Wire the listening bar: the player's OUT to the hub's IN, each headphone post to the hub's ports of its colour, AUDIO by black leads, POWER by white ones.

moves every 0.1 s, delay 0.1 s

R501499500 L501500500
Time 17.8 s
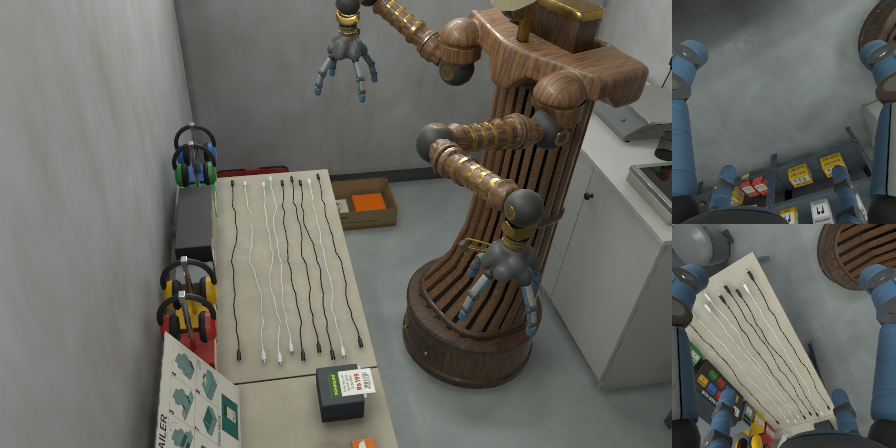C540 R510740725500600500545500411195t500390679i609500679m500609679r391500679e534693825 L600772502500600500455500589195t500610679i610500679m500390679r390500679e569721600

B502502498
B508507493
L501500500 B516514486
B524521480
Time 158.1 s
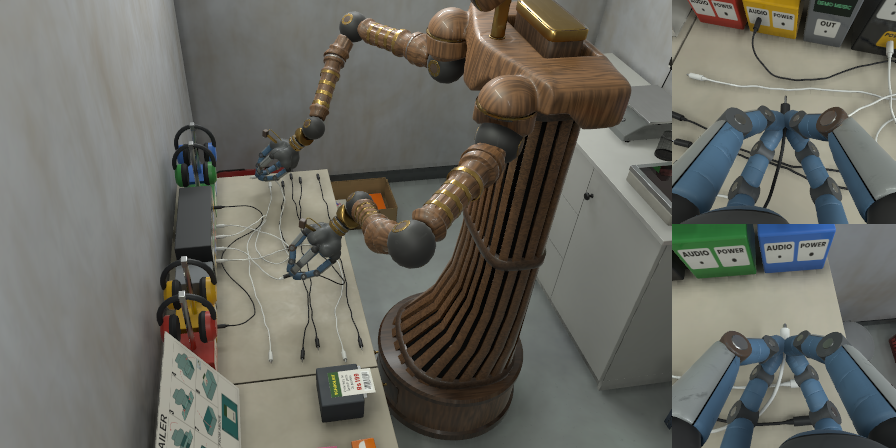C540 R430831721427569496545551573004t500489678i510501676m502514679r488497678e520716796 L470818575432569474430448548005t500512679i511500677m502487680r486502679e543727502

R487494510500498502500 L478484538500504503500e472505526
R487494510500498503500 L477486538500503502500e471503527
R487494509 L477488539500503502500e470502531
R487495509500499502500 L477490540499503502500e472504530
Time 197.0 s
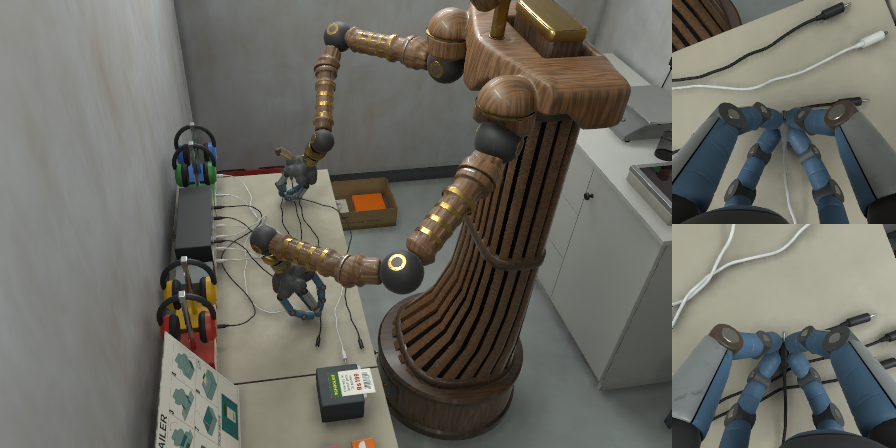C540 R454840703451586509573535559015t500483677i515500676m502518678r482499678e505720781 L486840556549587489546464419015t500517677i515500676m502483678r482502678e542761515

R490504502 L513505497e506494492
R496504502 L506504498e499496498
R499502501500500500500 Le497498501
L501500500
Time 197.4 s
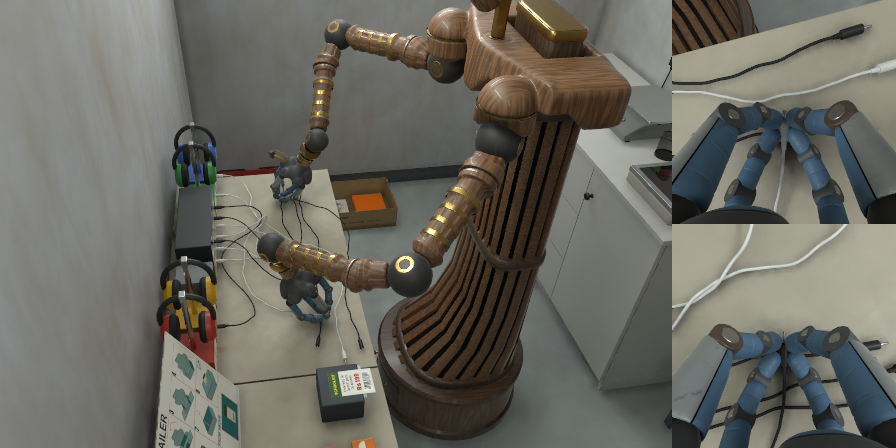C540 R450842704450586504567536565015t500483677i515500676m502518678r482499678e506718781 L491842555549587494553465423015t500517677i515500676m502483678r482502678e546759511

hold
hold
R501499500
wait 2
R500500501i501500500 L504499500e498496500
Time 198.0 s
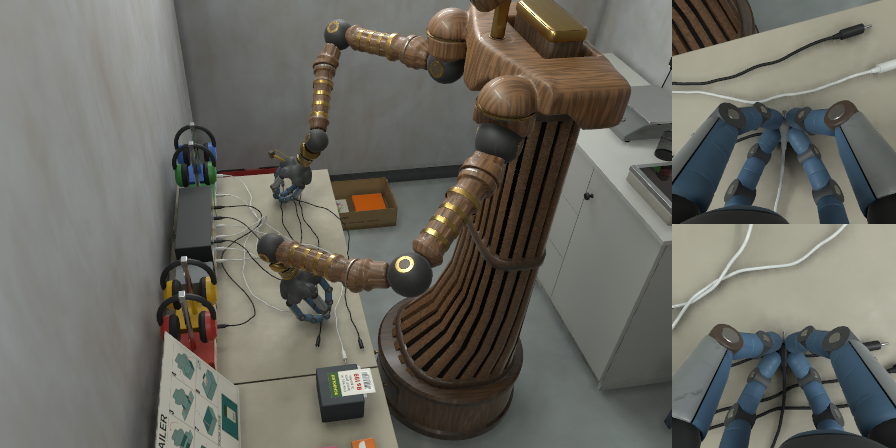C540 R449842704450586505567535565015t500483677i515500676m502518678r482499678e506718781 L491842555549587494553465423015t500517677i515500676m502483678r482502678e546759510

R499500501t500497501i504500501m498501500r499501500 L507499500t500503500i504500501m498499499r499498499e499492497
Rt500493501i508500502m498506500r494501500 L506499499t500507501i508500502m498494500r494498500e497491497
Rt500491502i510500503m498509501r491501501 Lt500509501i511500502m499491501r492499501e495492499
R500497500500500502500i508500502r492501501 L501498500500500499500m499492501r492499501e491490502
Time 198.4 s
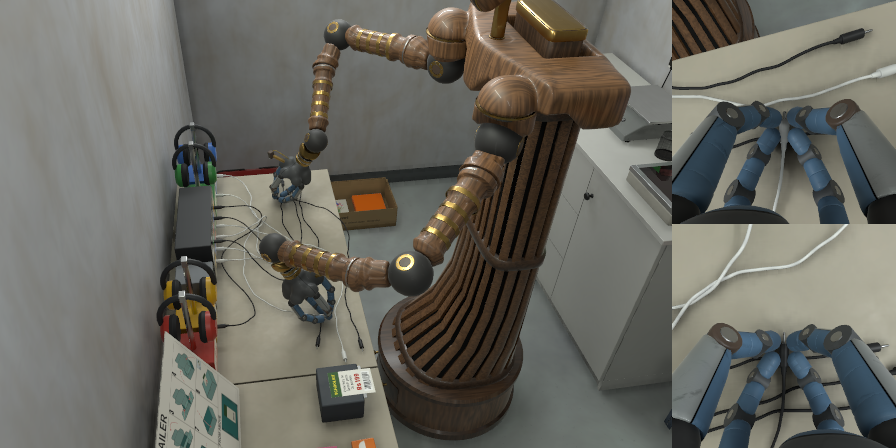C540 R449843704450587505567535565020t500480678i519500677m501519678r481499678e506718781 L492842555549587494553465423019t500520678i518500677m501481678r480501678e546756509

R502495500500500504500r495501501 L499496501500500496500r495500501e486488506
R512495499501500508500t500499500 L489496502500499492500e467483519
R520496499501500512500 L479496504499498488500e452478533
R518499499501500514500 L480497504499497486500e452484540
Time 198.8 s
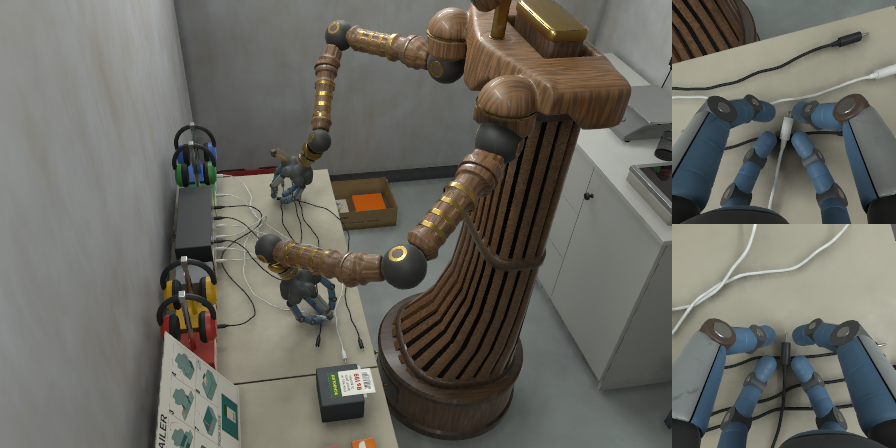C540 R449841704446584505566538565033t500473679i526500679m500526679r473500679e507720782 L492842555553585494551462423033t500526678i526500678m500474679r473500679e539750512

R512502499501500514500 L487500503499498487500e463493538
R507501498500500509500 L495501501499499492500e477498526
R504500499 Le491500511
hold
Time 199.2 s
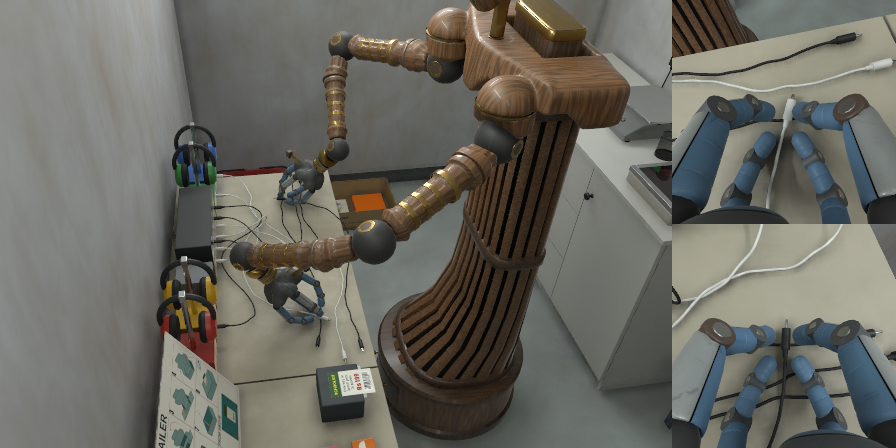C540 R455841703431572506557549566034t500473679i527500679m500527679r473500679e510731785 L484841557570572495545451425034t500526678i527500678m500473679r473500679e524745526

hold
hold
hold
hold
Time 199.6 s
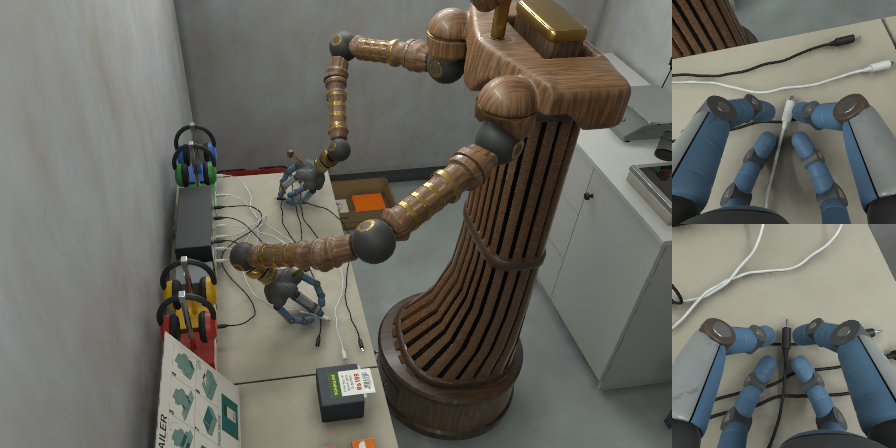C540 R456841703431572506557549566034t500473679i527500679m500527679r473500679e510731785 L485841556569572495545451425034t500526678i527500678m500473679r473500679e524745525

R500499500 L501500500
L501500500
R501499500
hold
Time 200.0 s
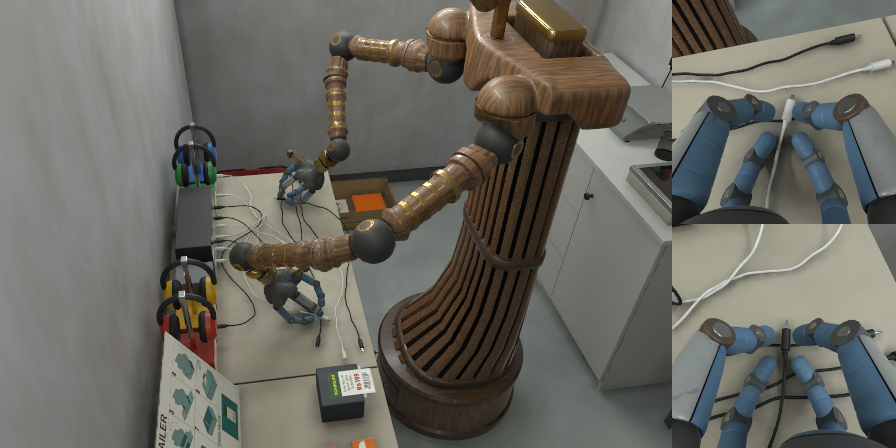C540 R455841703431572506557549566034t500473679i527500679m500527679r473500679e510731785 L485841557569572495545451425034t500526678i527500678m500473679r473500679e524745526

L501499500
R499501500500501501500t500505500i494500500m500495500r505500500 L505500500500504500500t500496500i496500500m500504500r505500500e496497504
R495503501500504501500 L513502498500512501500e494486501
R495506501501504500500t500505500i494500500m500495500r505500500 L514505498500515501500t500496500i496500500m500505500r505500500e494487502
R498506500t500505500i494500500m500495500r506500500 L507506499500511500500t500496500i495500500m500505500r505500500
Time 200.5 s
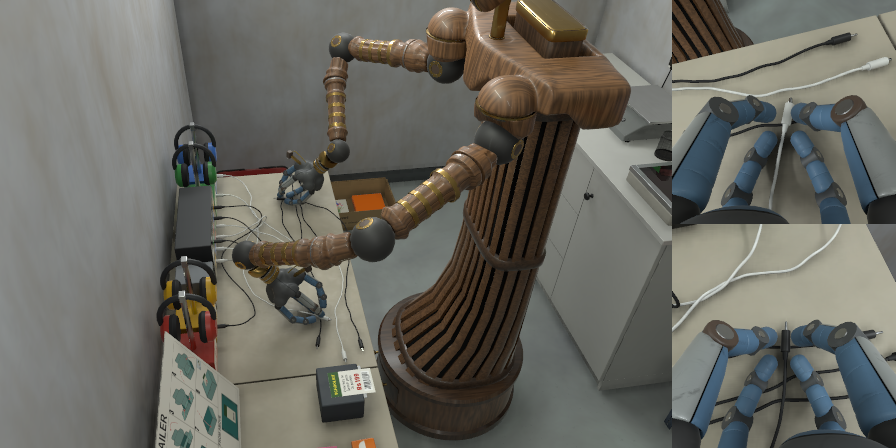C540 R454842703431572508558550564027t500477679i523500679m500524679r476500679e510732784 L487842556568572489539451422029t500524678i524500679m500475679r476500679e523742525

R501505499t500505500i494500500m500495500r506500500 L501505500500506500500t500496500m500505500r505500500
R502504500t500505500i494500500m500495500r505500500 L499504500t500496500i495500500m500504500r505500500
R502503500t500505500i493500499m499495500r505500500 L500503500t500496500i495500500m499504500r505500500
R502502500t500505500m499496500r505501500 L500503500t500496500i495500500m498503501r504499500
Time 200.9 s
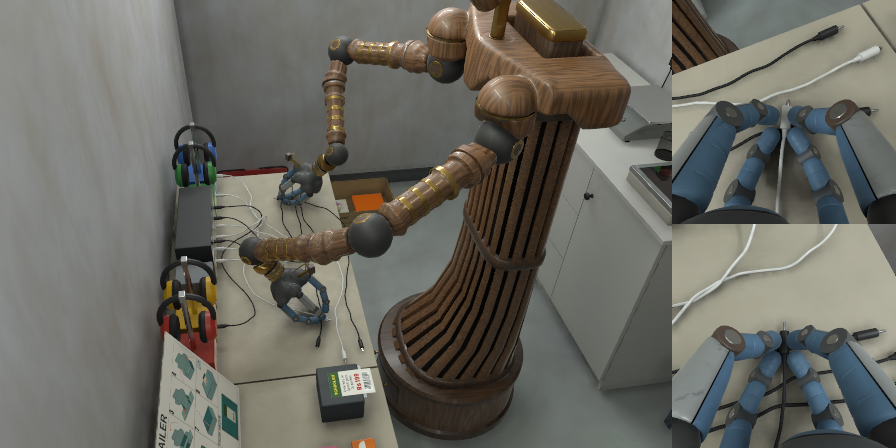C540 R454844704431572509559549564014t500483679i517500680m501517678r483499679e509734783 L488844556567572481530451418017t500519679i520500679m502482678r482501679e522741527

R502502499t500503498i495500497m498497498r504502498 L500503500t500496500i495500500m498503501r504499500
R502502499t500506497i490500495m498492496r509502495 L500502500t500496500i495500500m497498501r499498500
Rt500509495i485500492m498486493r514502492 Lt500498499i496500498m497502499r503498499
Rt500510495i485500492m497485492r515502492 Lt500495497i491500495m496507497r508498496
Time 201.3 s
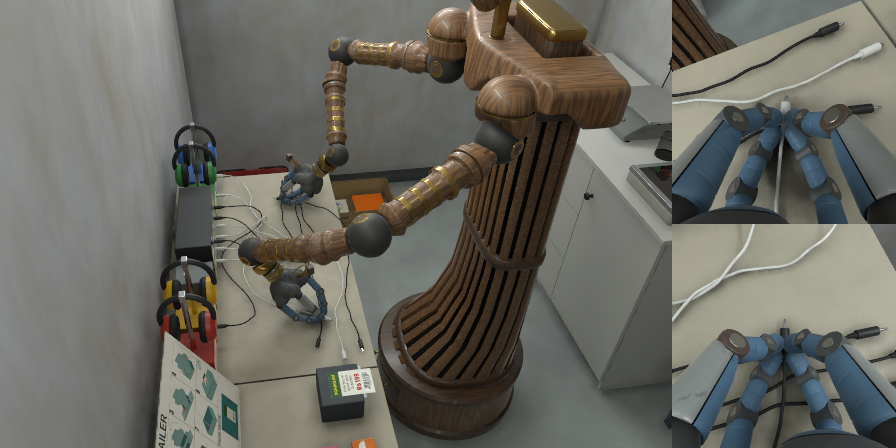C540 R454845704431572509559549564007t500487678i512500678m503514678r487498678e509735782 L487845556567572481530451418008t500514679i515500680m504486678r487502678e522742527

R502497500 L501497500t500492495i486500492m497513494r514498493
R502491500 L501491499t500491495i486500492m497514493r515498492
R501483497500496500500i487500492 L501483500500504500500t500493497i489499494m497511494r512498494
R500475492500489500500 L502475501500512500500t500495498i492499496m497508496r510498495
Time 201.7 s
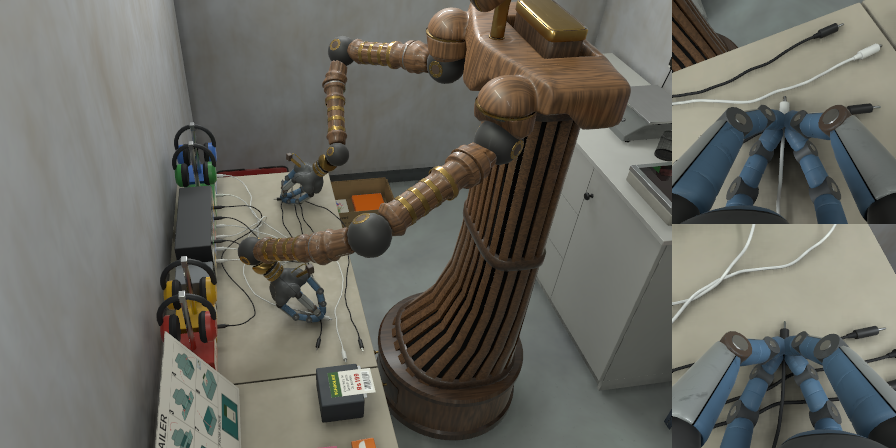C540 R454843704431572509559549564001t500491677i509500677m503512678r489496678e509734783 L487843556567572481530451418004t500512677i511501678m503488678r488502678e522741527

R500477491500488500500 L502477501500513500500
R501488496499493500500 L501488500i491499495m497509495e493490505
R501497499 Lt500494496i490499494m497511494r512498493e496498505
Lt500493496i488499493m497513493r514498492
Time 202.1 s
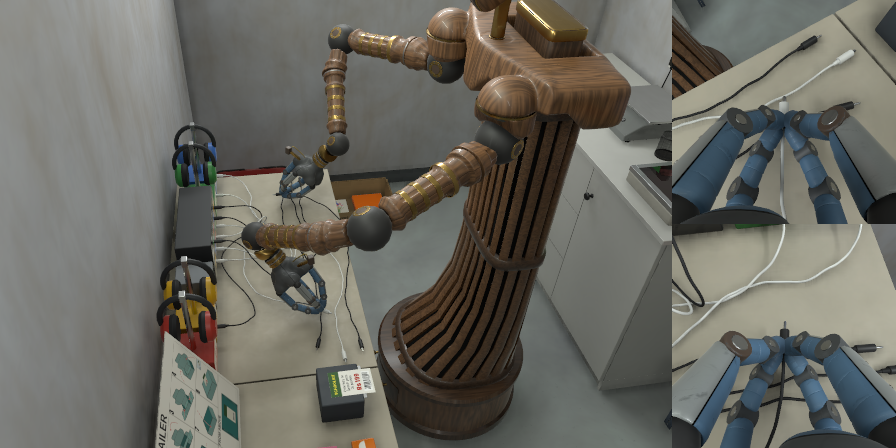C540 R454835701430572500550549571002t500490677i510501678m502512678r487497678e509724785 L488835556563572472518451415005t500512678i511501678m503487678r488502679e521734526

Lt500492495i487499492m497514492r515498491
hold
L502499500t500495497i491499495m497509495r511498494
R501498500t500499501i499500500m499499500r503503499
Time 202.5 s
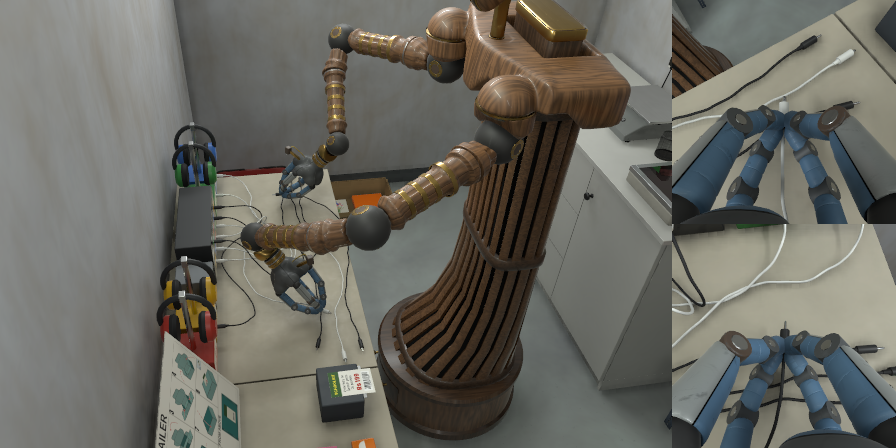C540 R454835700430572499550549571003t500490677i510500678m501513678r487497679e510724785 L487835556563572472518451415004t500511677i511501678m503488678r488502678e521735526

Rt500502499i494500497m499494497r508503496 L502499499
R501499499t500507496i488500493m499487493r514503492 Lt500494497i490499494m497511494r512498493
Rt500499501i501500500m499498500r502502499 Lt500493496i488499493m497513493r514498492
Rm498498500 Lt500492495i487499492m497514492r515498491
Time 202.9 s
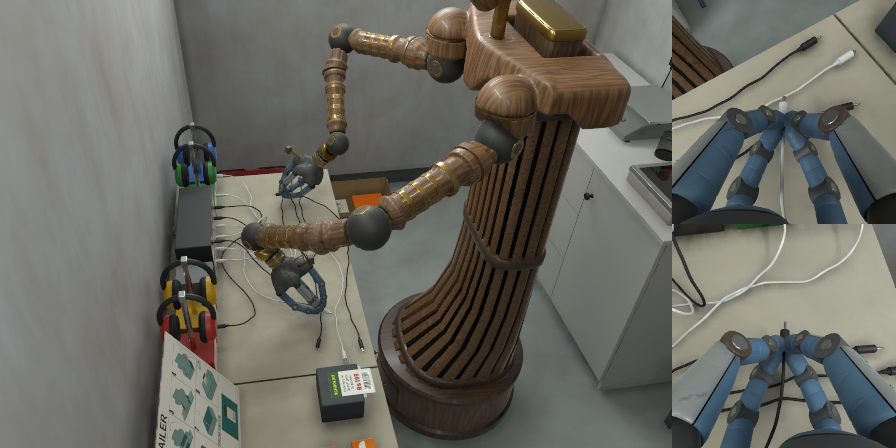C540 R454835700430572499550549571004t500490678i511501678m501513679r487498679e510724785 L488835556563572472518451415005t500512678i511501678m503488678r488502679e521735526

Rr502503499
Rm498496499r503503499 Lt500493496i488499493m497513493r514498492
R501497498r504503499 L500499499499502500500t500495498i492499495m497509495r511498494
R499490490500500501500r505503499 L496497496499509500500
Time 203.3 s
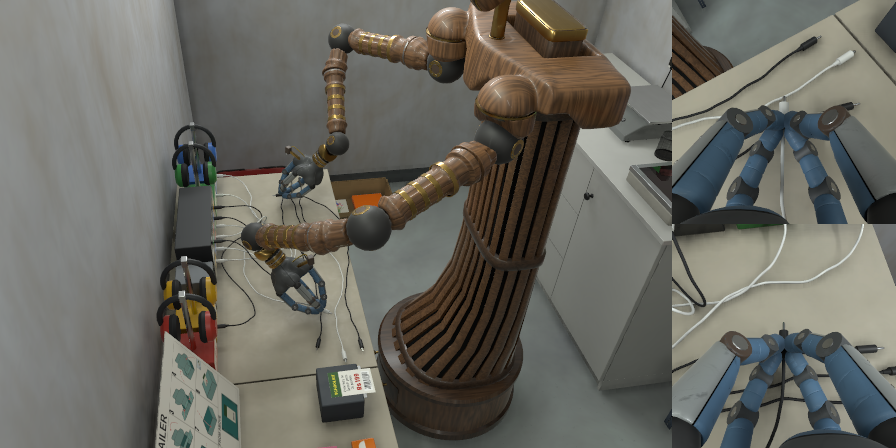C540 R454835700430572499550549571007t500488679i513501679m501514680r485498680e510724785 L488835556563572472518451415004t500511677i511501678m503488678r488502678e521735526

R496484482500499502500m498495498r506503498 L491496493499516500500
R495482479r506504497 L489495492498518501500
R495481478500499501500m498494497 L489495492498519501500t500494496i490500494m497511494r513498493e490489511
R495481478500499501500r507504496 L489495491498519500500t500493496i488500493m497513493r514498492e490488511
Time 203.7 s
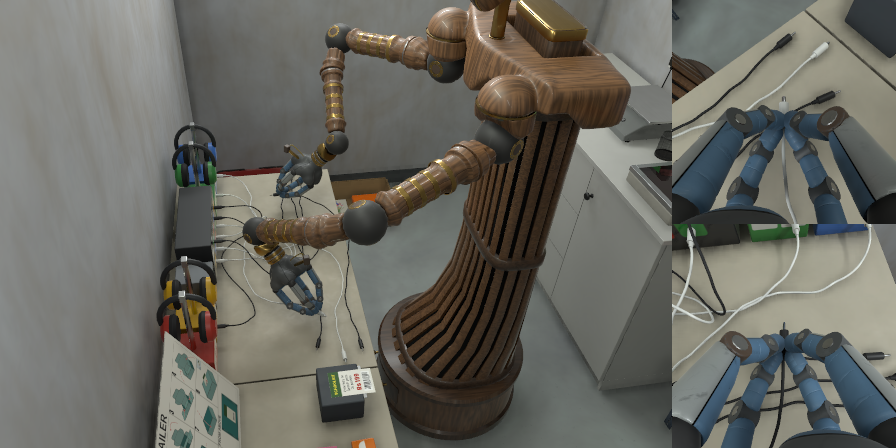C540 R452830694429571499549550571007t500488679i513501679m501514680r486499681e506722781 L484834553557572459502449414004t500511678i511500678m503487678r488502679e518732528

R497487484m498493496 L493496494498513500500t500495497i492500495m497509495r510498494
R500495494500500501500 Li490499495m497510495r512498494
R501498499m497493496r507505496 L501499500500501501500i491499495r511498494
Rr508505496 Lt500497499i495499498m497506497r507498497
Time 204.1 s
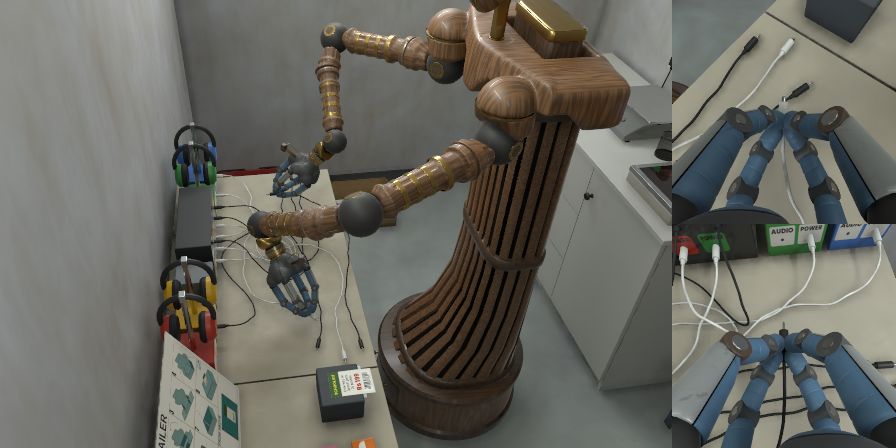C540 R450825687429570498548550572006t500488679i513500679m501513680r486499680e503720777 L480833550548571448485448416004t500511678i511501678m503487678r488502679e516728531

Rm497493496r508505495 Lt500496498i493500496m497508496r509498495
Rm496492496 Li492500495m497509495r510498494
Rr509506495 Lt500494497i490500495m498511495r512498494
Rm496492495r509506495 Lt500493496i489500494m498512493r513498493
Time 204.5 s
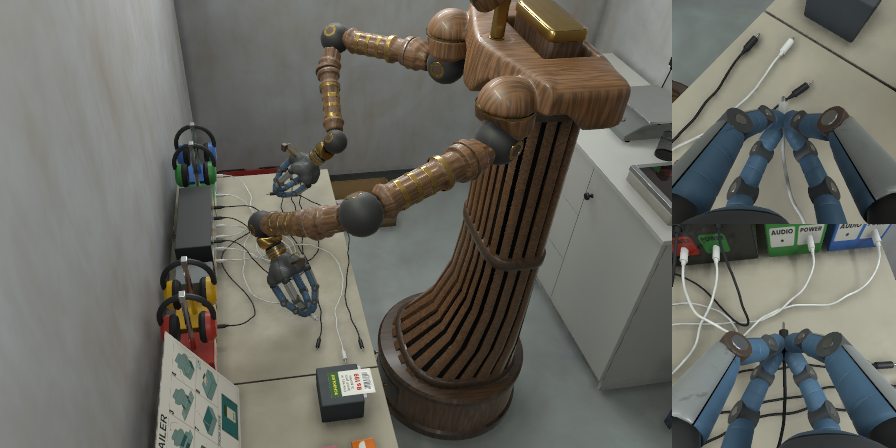C540 R450824688428570498547551572006t500488679i513500679m501513680r486499680e503720777 L480833550547571448485448416005t500512678i511500678m502487678r487502679e516728530

R499494493 L499499499500503500500t500492495i487499492m497514492r515498491
R496485481500499501500m496491495r510506495 L496498496499508500500t500500501i501499501m497501500r501498500
R494480474m495491495r510506494 L494497495499511500500
R494481475500499501500r511507494 L493497495499512500500m496501501r501497500
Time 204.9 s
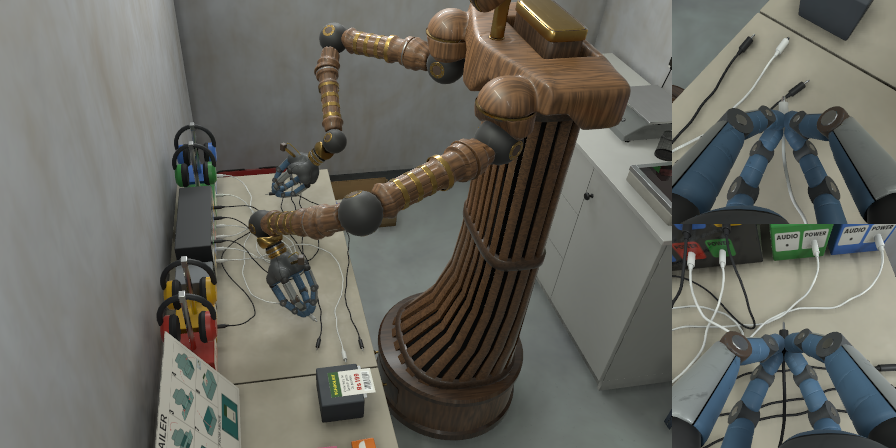C540 R450823685428570498547551572006t500488679i513500679m501513679r486499680e501719775 L479833549546571446483448417004t500511678i511500678m503488678r488502679e516727531

R495482476500499502500m495490495 L492497493499514500500
R496483476500499502500 L491496492499517500500m497504499r504498498
R497484476500499501500 L490495492498518501500m497505497r504498497e497487503
R496485476500499501500r512507494 L489495491498518501500r505497497e497486503
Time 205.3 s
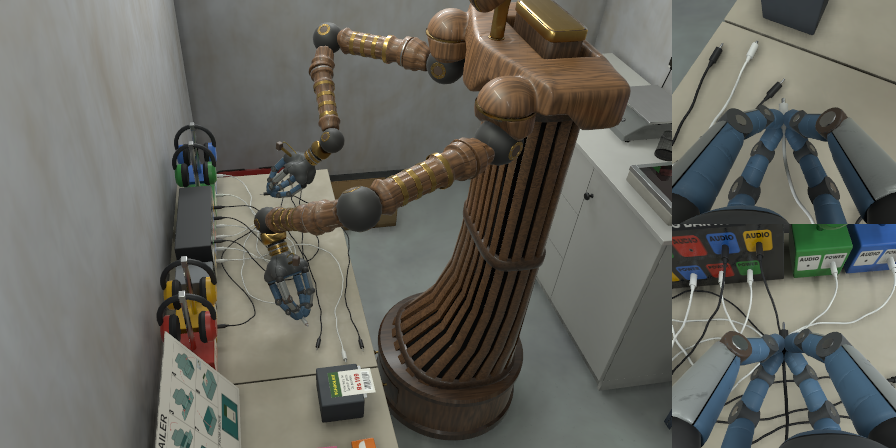C540 R446814673427568497545552573006t500488679i513500679m501513679r487499680e496716767 L474831546532570436463446424007t500512679i513500679m501485681r485501681e515724531

R496486475500499502500m494489494r512507493 L490495491498519500500m497505497e498487502
R496487475500499502500 L490496491498519500500m497506497r506497497
R497489474500499501500 L489496491498519501500
R498490473500498501500r513508493 L490496490499518501500r507496496
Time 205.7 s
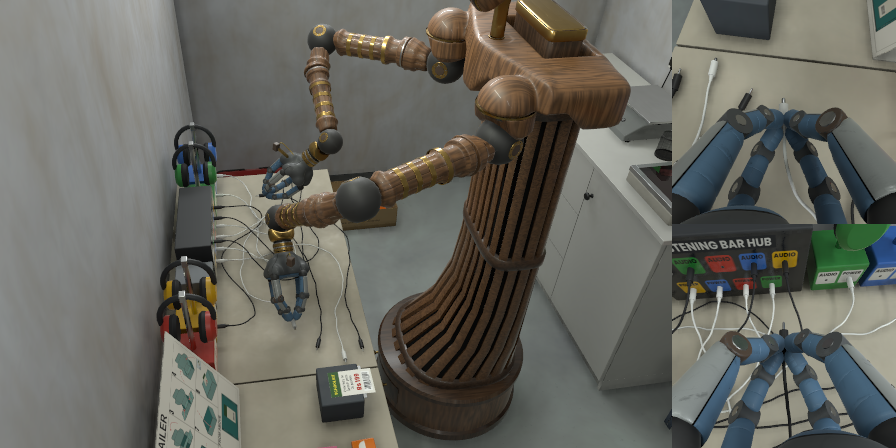C540 R444808662426567496543553573005t500488679i513500679m501513679r487499680e491714758 L468830542512568427444444439007t500512679i513500679m501486680r485501680e515717532

R498491473500498502500m493488494 L490496491499518501500m497507496
R498493472m493488493r513508492 L490496491498519500500r508496496e507498488
R499496472499499502500 L490496492498519500500m496508496r508496496e510502486
R499498472 L490497491499519501500e514505481
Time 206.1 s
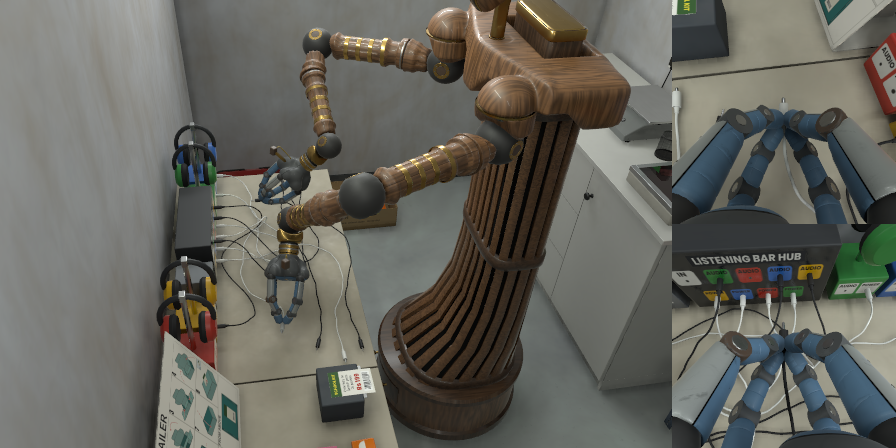C540 R442805650425565494540553574005t500488679i513500679m501513680r487499680e487714748 L462828538491566425429443458006t500512679i513500679m501486680r486501680e517713528

R499500472500499501500m493488493r514508492 L489497491499519501500m496508496r509495496e516506479
R500501471500499501500 L489497490498519501500r509495495e518507478
R500504472499499502500m492487493r514509492 L489497490498518501500m496509495r510495495e518506479
R499504473499499502500r515509491 L489497491499518501500
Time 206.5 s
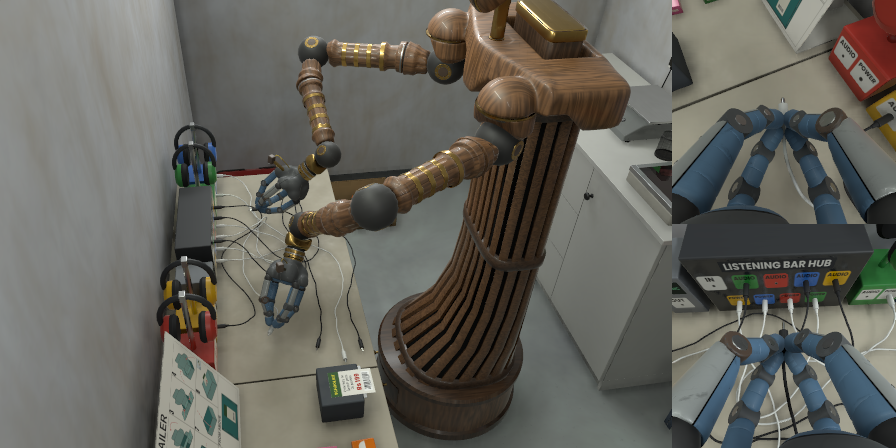C540 R441805637424564493539554575005t500488679i513500679m501513679r487499679e484717737 L456827534469564430421442481006t500512679i513500679m501486680r486501680e524714519

R499504474500499502500 L489497491498519501500
R498506474500499501500 L489498491498519501500m495510494
R496507474500498501500m492487492 L489499491499519500500r510494494
R494506475e498505487 L488500491499519500500r511494494e537525468
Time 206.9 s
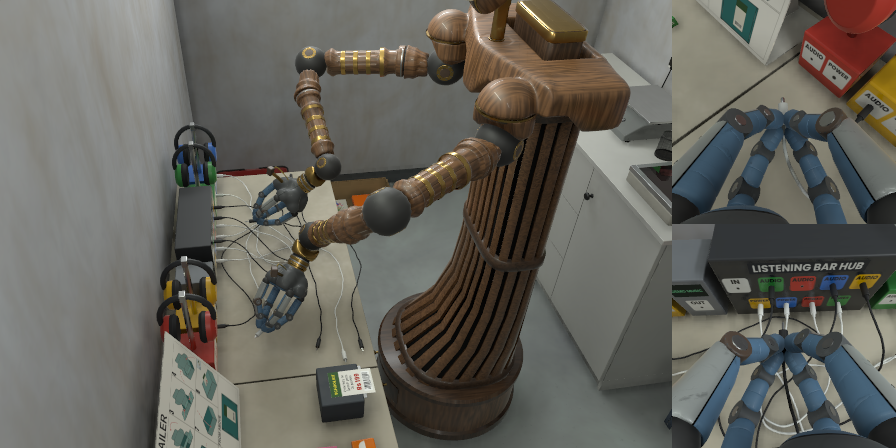C540 R440807625422562492536555575005t500488679i513500679m501513679r487499680e482721725 L450826530451562439419441505006t500512679i513500679m501487680r487501680e530711512

R492506476499499502500m491486492r516509490 L488500491498519501500m495511494e543536464
R489507476 L489501489499519502500m494511494e533521476
R486508479500499502500r516510490 L488502492499519501500e529514481
R482507483499498502500 L488503493499519501500r511493494e526510484
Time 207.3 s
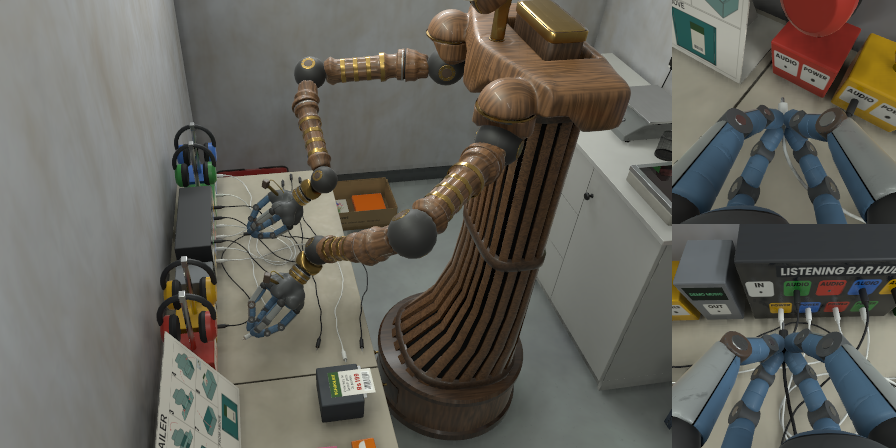C540 R436810615421561491534556576005t500488679i513500679m501513679r487499679e481725715 L444827527437561452423442526006t500512679i513500680m501487679r487501679e544718500

R483512485m491486492r517510490 L488506495499519501500m494512494e517505490
R482514488499499501500m491486491 L488507495498519501500r512493493
R482516488m490486491r517510489 L488508495499519501500m493512493
R482517489500499501500m490485491 L490510495499519501500m493512493
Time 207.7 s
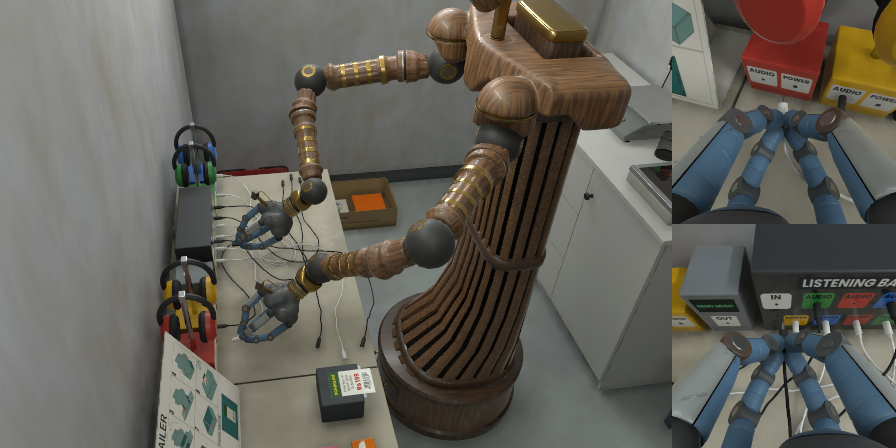C540 R427816606420559489532557576005t500488679i513500679m501513679r487499679e482729708 L437830524424559472436442551006t500512679i513500680m501487680r487501679e553719495

R487512492 L491511496499515500500m493513493
R495505497m490485491r517510489 L491511498500508500500r513492493
L493508500
Rr518511489 Lr513492492
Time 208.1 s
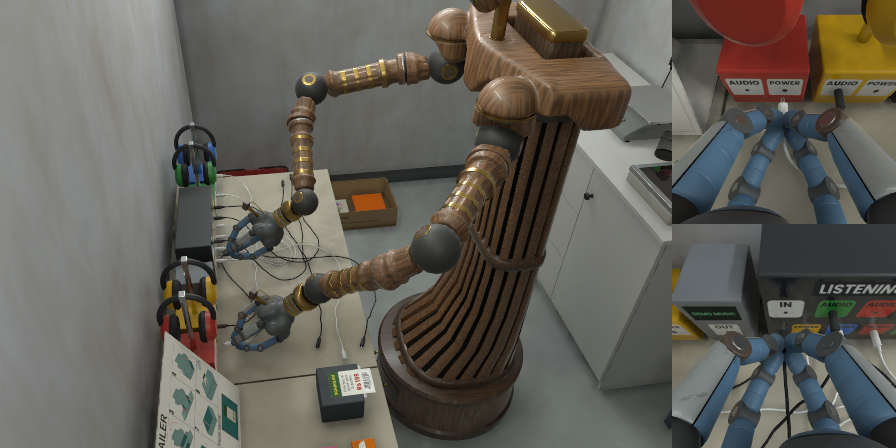C540 R421821602420559489531557576005t500488679i513500679m501513679r487499679e482733703 L432835523420559488448443564006t500512679i513500680m501487680r487501679e555722493

L500499501m493513492r514492492
Rm489485491 Lm492514492
R501499501
Rm489484490r518511488 Lm492514492r514491492
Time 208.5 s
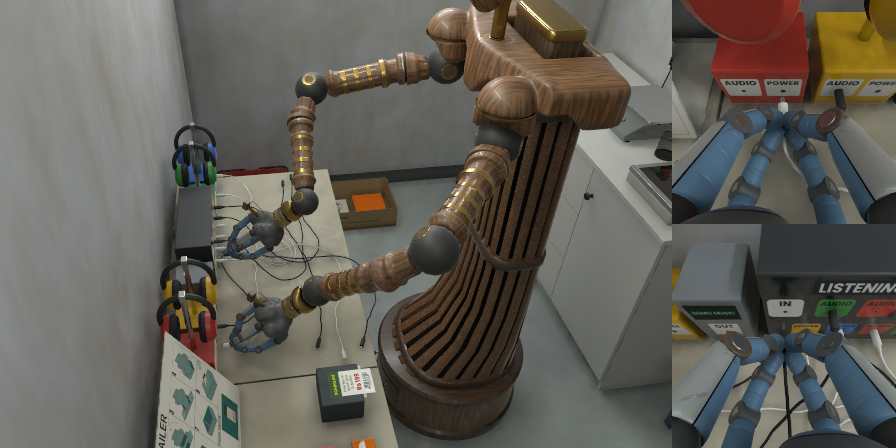C540 R421821602420559489531557576005t500488679i513500679m501513679r487500679e482733704 L431836523420559488448443564006t500512679i513500680m501487680r487501679e555723494

Lr514491491
R500499503r519511488 L500498502m492514491
L500498503r515491491
Rm488484490
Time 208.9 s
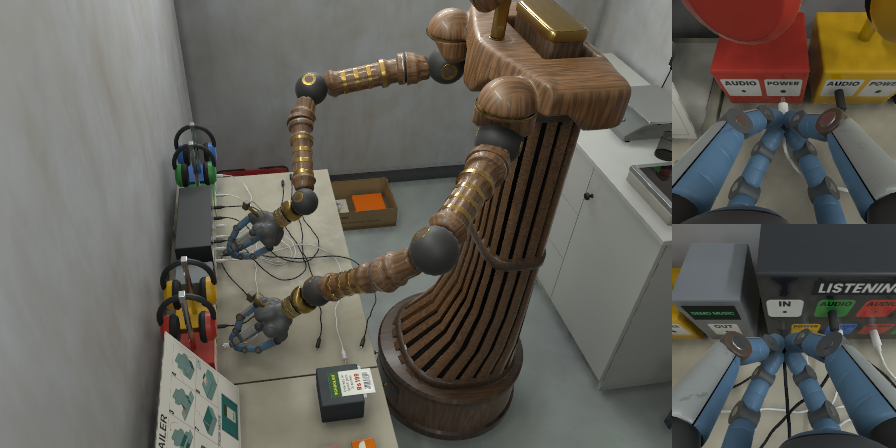C540 R421821603420559489531557576005t500488679i513500679m501513679r487499679e482733704 L431836523420559488448443564005t500512679i513500680m501487679r487501679e555723494

Lm491515491r515490491
Rm488483490
hold
R495497501r519511488 L497498500500501497500
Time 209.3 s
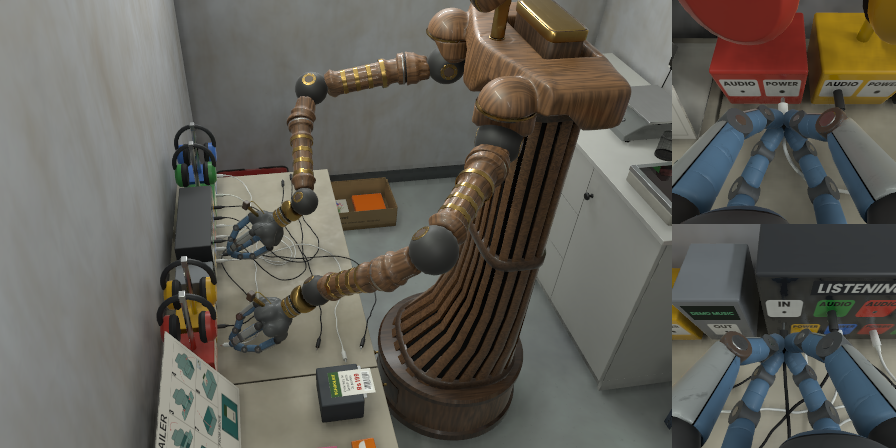C540 R421821603420559489531557576005t500488679i513500679m501513679r487499679e482733704 L431836523420559488448443564006t500512679i513500680m501487679r487501679e555723494

R490495500m488483489 L494497499501500494500
R491498500r520512488 L494497499r516490490e487490507
R495502501r520512488 L496500501500500498500m491516490e497504502
R498501501r520512487 L498502500r516489490e499511501
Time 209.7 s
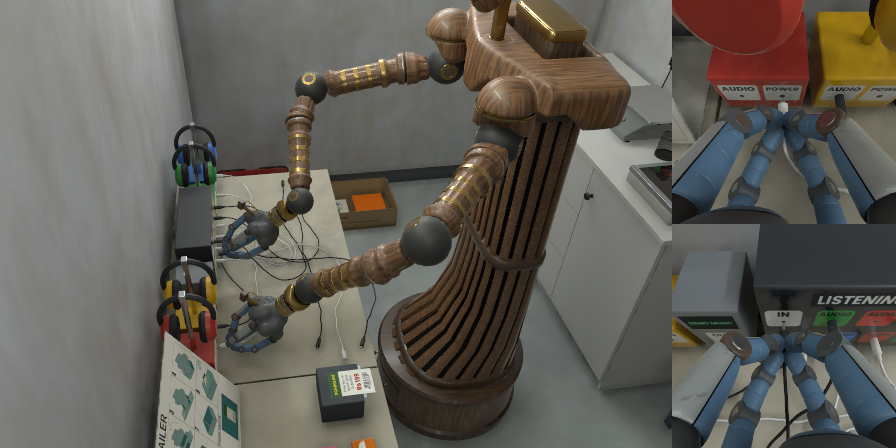C540 R417821602420559489531557576005t500488679i513500679m501513679r487500679e482732704 L429836523423563489445445563006t500512679i513500680m501487679r487501679e550718496

Rm488482489 L498502500m490516490e500511501
R498497501 L498501500e498509502
R498497501m488482488 L498500501m490517490e496505503
R497498501 L498498502r517489490e495502503
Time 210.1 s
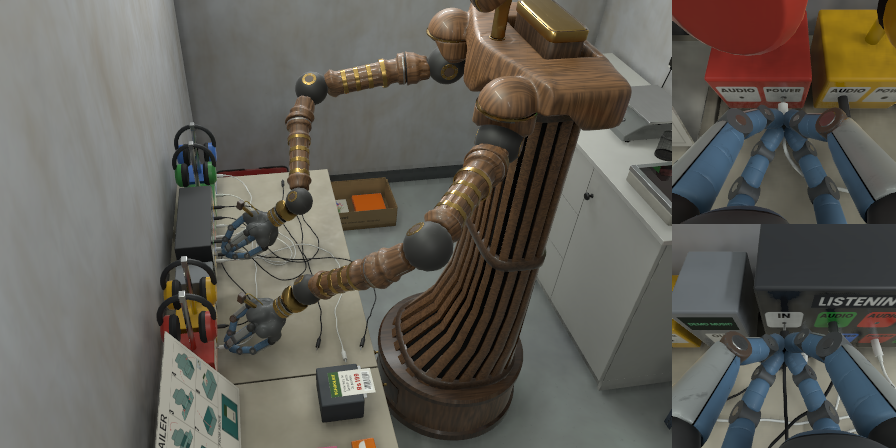C540 R417821602420559489531557576005t500488679i513500679m500513680r487500679e482732703 L428837522424564489445445563006t500512679i513500680m501487679r487501679e551722496

R497499501r521512486 L498496501e495499503
R497500501m488481488 L498497500
L498499500
Lm490518489r518489489
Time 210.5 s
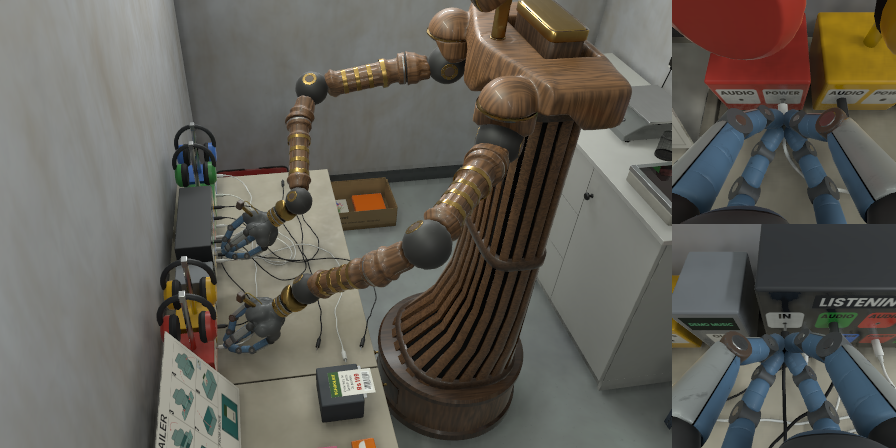C540 R417821602420559488531557576006t500488679i513500679m500513679r487500679e482732703 L427836522424564489445445563006t500512679i513500680m500487679r487500679e551721496

R497499502m488480487r521512485
hold
Lm490519489
Rr522512485
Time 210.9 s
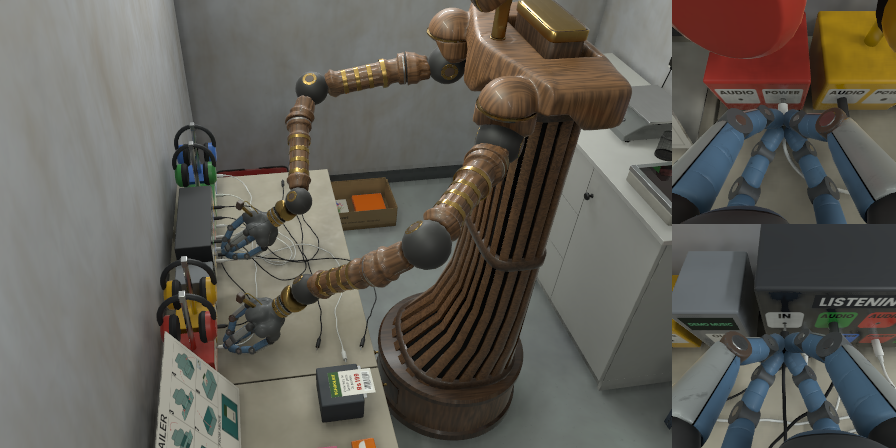C540 R416821602420559488531557576005t500488679i513500679m500513679r487500679e482732703 L427837522424564489445445563006t500512679i513500680m500487679r487500679e550721496

Rm489479487 Lr519489488
Rr523512485
Lm490519488r519488488
hold
Lm490520488
Rm489478486r524512484 Lr520488487
R498498501 L498497499
R499497501 L498496498m490520487
Rr524513484 L497496499
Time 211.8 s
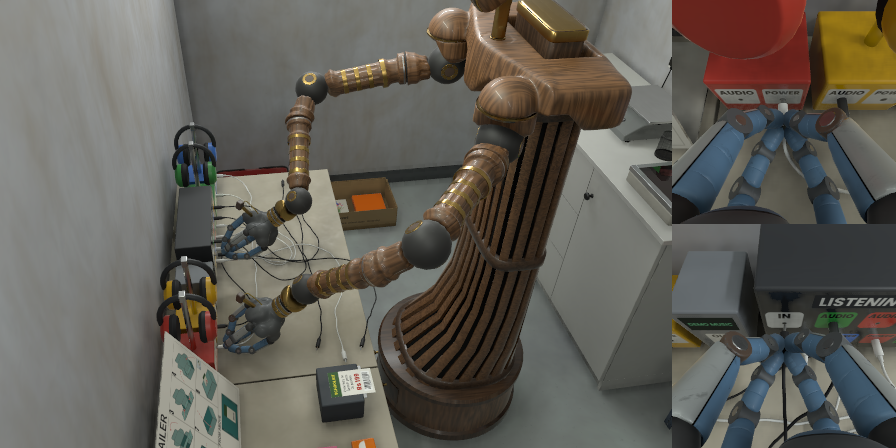C540 R416821602420559489531557576005t500488679i513500679m500513679r487500679e482732703 L427837522424564489445445563006t500512679i513500680m500487679r487500679e550721496

R499497502 L496497499
R499496502r525513484 L494498499r521488487
R498496501 L493498499
R498498501m489477485 L492498499m489521486
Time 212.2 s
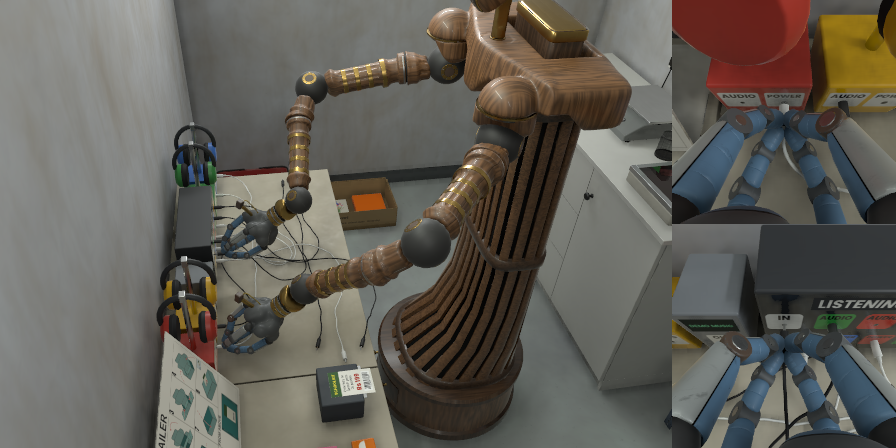C540 R416820602420559489531557576005t500488679i513500679m500513679r487500679e482732703 L426836522424564489445446563006t500512679i513500680m500487679r487500679e550720497

R498500501r525513483 L492498499m490521487
R499501501 L491497498r521491486
R499501501 L489497498m491521486
Lm492522486
